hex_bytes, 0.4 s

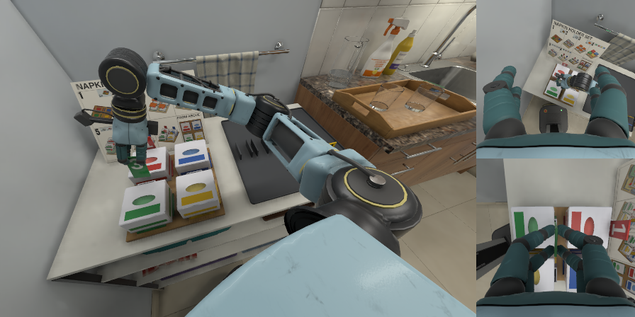R -275 320 277, -34 93 -11, -29 1 96, 0, tips 19 -6 131, 19 8 131, -19 7 131, -19 -8 130. L -282 -105 195, -37 77 52, 77 -6 63, 112, tips 19 66 131, 19 -66 131, -19 -66 131, -19 66 131. Base. Head -41 49. Camera 505, 0 75 66, 100 0 0

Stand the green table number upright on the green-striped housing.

7DB80087A81280C7FCFFF8008008008008008008008008008008008007FE8087FD800800800000800800800800800800800800800800800800800800800800800
